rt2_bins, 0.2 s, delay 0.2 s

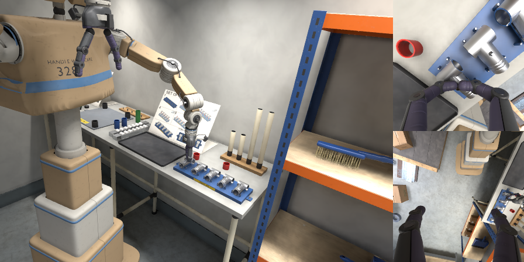R 364 -188 541, 0 0 -100, 0 100 0, 126, tips 0 -74 146, 0 74 147. L 450 297 47, -1 0 -100, 53 -85 -1, 1, tips 0 8 128, 0 -10 129. Base. Camera 846 -717 670, -31 87 -39, 92 38 10

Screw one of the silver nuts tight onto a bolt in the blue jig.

0 128 128 128 128 128 128 0 128 128 128 128 128 128 128 128 128 129 127 83 255 128 127 128 128 128 128 128 128 128
